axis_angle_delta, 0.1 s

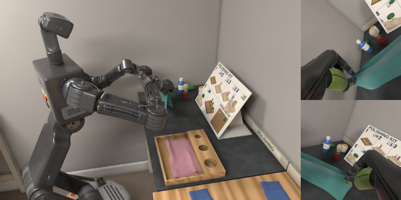R 558 -96 173, 28 31 -91, 96 -1 29, 0, tips 16 37 126, 17 52 126, 7 44 68, -10 41 60, -22 40 55. L 561 103 175, 28 24 -93, -96 0 -29, 0, tips 14 -38 124, 16 -53 125, 6 -45 64, -10 -43 57, -22 -42 52. Base. Camera -169 -1142 880, 44 74 -51, 84 -54 -7

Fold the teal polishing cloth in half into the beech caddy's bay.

right position: -0.1 -0.5 0.3; rotation: -0.02 -0.09 1.00 1.9; gripper: 0.0; thumb: 0.0 1.0 -0.3; index: 0.1 -0.6 -0.2; middle: 0.0 0.0 0.0; ring: 0.0 0.0 -0.1; little: 0.0 0.0 -0.1
left position: -0.8 -0.5 0.2; rotation: 0.18 0.13 0.97 1.6; thumb: 0.2 -1.0 -0.3; index: 0.1 0.8 -0.3; middle: 0.0 0.0 0.0; ring: -0.1 -0.1 -0.1; little: 0.0 0.0 0.0
base: 0.0 0.0 0.0
